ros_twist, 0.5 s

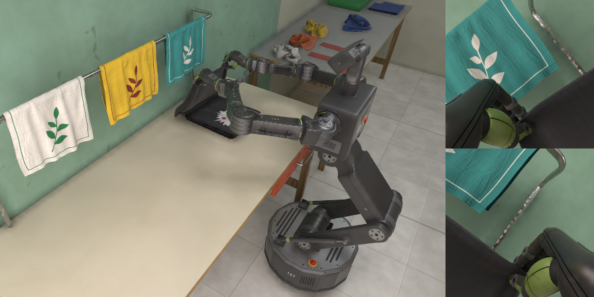R 709 -100 1059, 76 0 -64, 64 1 76, 2, tips 14 31 124, 21 48 125, 2 48 126, -13 48 122, -28 49 109. L 708 125 1062, 76 -10 -64, -63 8 -77, 2, tips 18 -34 125, 22 -52 126, 1 -50 126, -13 -47 122, -28 -49 110. Base. Camera -257 1442 1968, 41 -66 -63, -84 -55 3

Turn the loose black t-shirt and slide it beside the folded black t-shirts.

right_twist: {linear: {x: -0.001, y: -0.001, z: 0.000}, angular: {x: 0.00, y: 0.00, z: 0.00}}
right_gripper: {position: 0.000}
right_thumb: {thumb_x: 0.000, thumb_y: 0.000, thumb_z: 0.000}
right_index: {index_x: 0.000, index_y: 0.000, index_z: 0.000}
right_middle: {middle_x: 0.000, middle_y: 0.000, middle_z: 0.000}
right_ring: {ring_x: 0.000, ring_y: 0.000, ring_z: 0.000}
right_little: {little_x: 0.000, little_y: 0.000, little_z: 0.000}
left_twist: {linear: {x: 0.000, y: 0.000, z: 0.000}, angular: {x: 0.00, y: 0.00, z: 0.00}}
left_gripper: {position: 0.000}
left_thumb: {thumb_x: 0.000, thumb_y: 0.000, thumb_z: 0.000}
left_index: {index_x: 0.000, index_y: 0.000, index_z: 0.000}
left_middle: {middle_x: 0.000, middle_y: 0.000, middle_z: 0.000}
left_ring: {ring_x: 0.000, ring_y: 0.000, ring_z: 0.000}
left_little: {little_x: 0.000, little_y: 0.000, little_z: 0.000}
cmd_vel: {linear: {x: 0.000, y: 0.000}, angular: {z: 0.000}}
